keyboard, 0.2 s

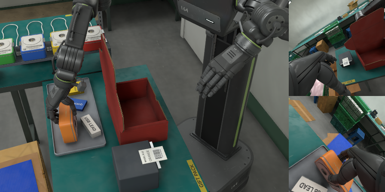R -250 774 816, 25 96 11, -88 27 -39, 39, tips 13 14 105, 18 67 105, 4 64 105, -11 60 102, -23 60 92. L 174 570 722, -9 98 15, 85 0 52, 81, tips 13 10 103, 18 -89 104, 3 -90 105, -11 -90 102, -24 -88 86. Base. Camera 852, -1 65 76, 100 1 0

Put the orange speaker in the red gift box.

R> a1 r13 x15
